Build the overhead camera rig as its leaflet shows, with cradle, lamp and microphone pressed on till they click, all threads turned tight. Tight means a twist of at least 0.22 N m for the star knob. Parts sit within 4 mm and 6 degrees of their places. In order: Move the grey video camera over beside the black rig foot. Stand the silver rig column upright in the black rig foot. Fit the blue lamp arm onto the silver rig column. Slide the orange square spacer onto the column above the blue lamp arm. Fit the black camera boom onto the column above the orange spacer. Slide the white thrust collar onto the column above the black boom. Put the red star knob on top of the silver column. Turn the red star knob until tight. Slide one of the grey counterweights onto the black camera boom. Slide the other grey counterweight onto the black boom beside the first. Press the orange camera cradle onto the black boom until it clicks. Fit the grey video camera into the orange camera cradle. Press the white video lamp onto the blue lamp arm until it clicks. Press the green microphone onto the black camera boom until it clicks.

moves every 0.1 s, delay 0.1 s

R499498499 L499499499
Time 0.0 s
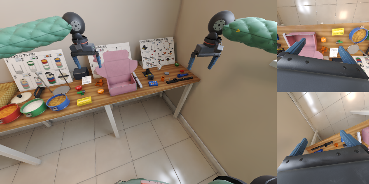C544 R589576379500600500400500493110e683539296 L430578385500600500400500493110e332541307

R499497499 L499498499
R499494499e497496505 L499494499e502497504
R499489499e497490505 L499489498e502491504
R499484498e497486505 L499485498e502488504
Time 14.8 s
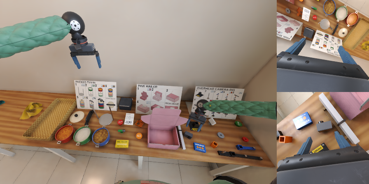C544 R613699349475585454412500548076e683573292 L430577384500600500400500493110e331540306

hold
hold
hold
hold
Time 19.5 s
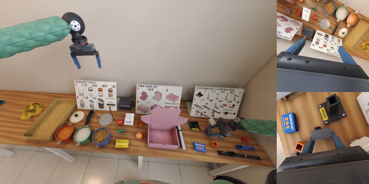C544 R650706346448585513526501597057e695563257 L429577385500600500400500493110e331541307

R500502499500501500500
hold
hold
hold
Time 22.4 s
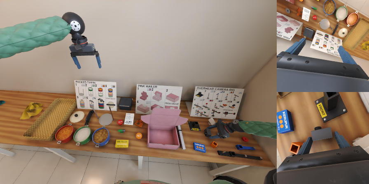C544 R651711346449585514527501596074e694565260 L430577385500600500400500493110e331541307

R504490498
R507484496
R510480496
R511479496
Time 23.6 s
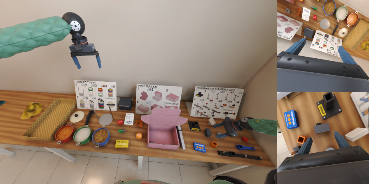C544 R657700344449585514527501596074e696559251 L429577385500600500400500493110e331541307

R497497500500501499500
R494497502499503497500
R488496506497507495500
R482494509496511492500
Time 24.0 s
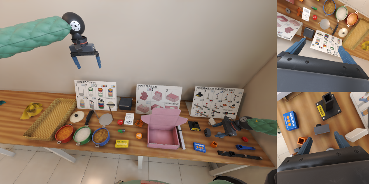C543 R655700345452586515531501595074e696559251 L429577385500600500400500493110e331541307

R479493511495513490500
R477492512495514490500
R476492512495515490464
R474492512493516489500
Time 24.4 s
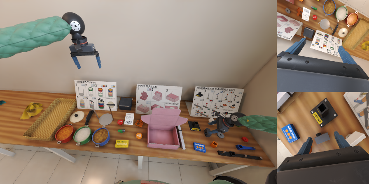C544 R646698350467593516549502587074e696560253 L429577385500600500400500493110e331541307

R473491513491517489500
R472490514491518489500e493511536
R468489515489521488500
R457485520485527485500
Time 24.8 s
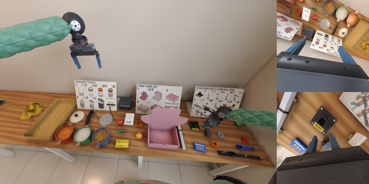C544 R635695356486598510570503572038e694563262 L430577385500600500400500493110e331541307

R450484521481529485500
R448484520478529488500e470518577
R448484518477529491500e465516576
R449487515478528493500e463515569
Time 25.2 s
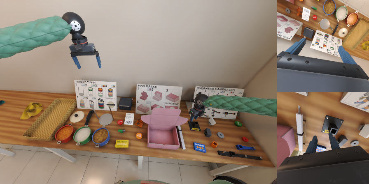C544 R614688365504598482594502534038e686569288 L430577385500600500400500493110e331541307

R454493510480525495500
R461501503483520497500
R470511496488515498500
R481518491492510499500
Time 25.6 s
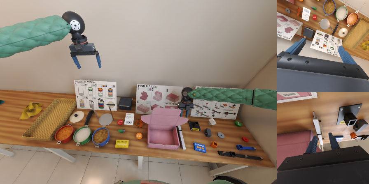C544 R596687369500589455600500500038e673575310 L430577384500600500400500493110e332540306

R489520488496506500500
R495518488
R498513491
R499507495
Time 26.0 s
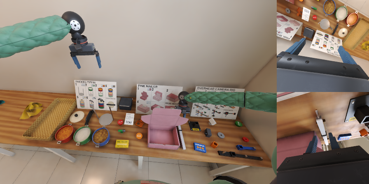C544 R592696364497587451600500493038e669581314 L430577384500600500400500493110e331540306

R499502497500500500500
hold
hold
hold
R500499499
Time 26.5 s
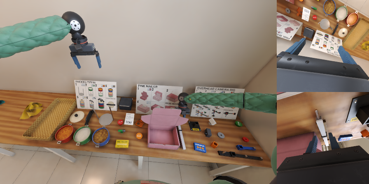C544 R592697364497587451600500493038e669582314 L430577384500600500400500493110e331540306

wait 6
R499499499
R499501498
R499506496
R498510493
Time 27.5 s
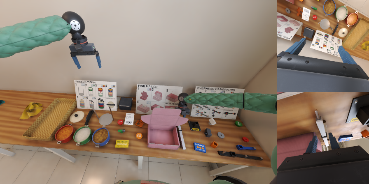C544 R592698363497587451600500493038e669582314 L430577384500600500400500493110e331540306

R498514491499500501500
R498517489e492509507
R499517489
R499514490
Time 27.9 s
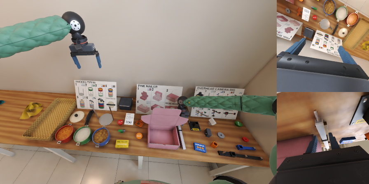C544 R591706360496586450600501493038e668585314 L430577384500600500400500493110e331540306

R499510492
R499507494
R500503497
R500500498
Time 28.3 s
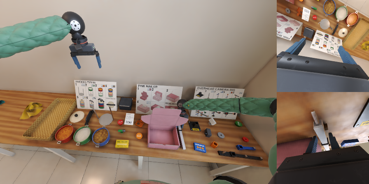C544 R591710357496586450600501493038e667587314 L430577384500600500400500493110e331540306

hold
R499499499501500500462
hold
hold
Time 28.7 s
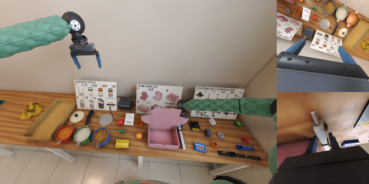C544 R591711357496587450600501493035e668587314 L430577384500600500400500493110e331540306

hold
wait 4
R500497499
R500494499
R500488499
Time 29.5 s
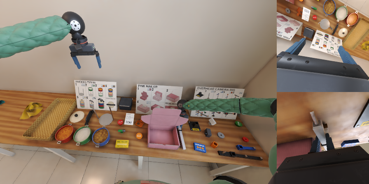C544 R591710357496587450600501493019e668587313 L430577384500600500400500493110e331540306

R501482500501499500500
R505474502503496500500
R509467505506493500500
R516462510512488501500
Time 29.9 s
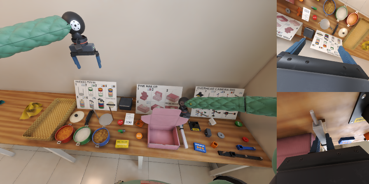C544 R593702358498589454600501497019e670583311 L430577384500600500400500493110e331540306

R522459514517483502500
R528458518521479504500e523472470
R531460520524476507500
R532460519525474509500
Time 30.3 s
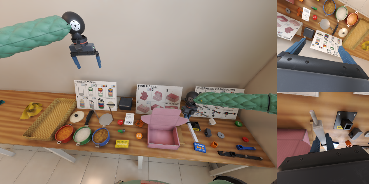C544 R604685365502598481597503525019e680572299 L430577384500600500400500493110e331540306

R531461514525473511500
R528463505524474515500
R527465495523474517500
R521471486518477516500
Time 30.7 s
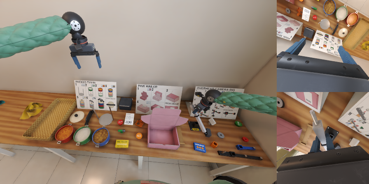C544 R617669370484597515578503562019e692562272 L430577385500600500400500493110e331540307

R515478481513480515500
R513481479511482515500
R513481477510483515500
R512482475508484515500
